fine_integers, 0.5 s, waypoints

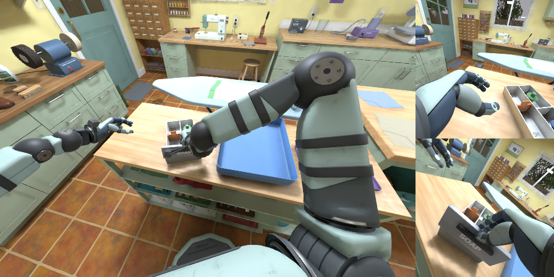R 487 -5 961, 17 27 -95, 98 -8 16, 7, tips 12 34 104, 18 54 107, 3 54 106, -8 34 55. L 619 203 989, 14 -80 -58, -98 -17 0, 36, tips 13 -15 105, 20 -64 105, 5 -64 105, -8 -34 56. Base. Head -14 49. Camera 130 -17 1407, 63 -16 -76, -24 -97 0
48748,-479,96104,-21951,-20809,-4827,727,1240,3424,10444,1801,5422,10668,252,5399,10610,-833,3418,5542,61896,20253,98943,18106,-15184,9392,3644,1286,-1468,10457,1966,-6360,10523,495,-6383,10493,-840,-3400,5595,0,0,0,-2437,8561

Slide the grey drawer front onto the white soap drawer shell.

48799,-660,96149,-21953,-20817,-4830,0,1189,4730,9950,1829,4714,10426,299,4800,10456,-832,3439,5552,61951,20020,98940,18104,-15186,9391,3678,1297,-1460,10459,1953,-6333,10525,482,-6439,10501,-838,-3401,5605,-11,6,0,-2419,8548
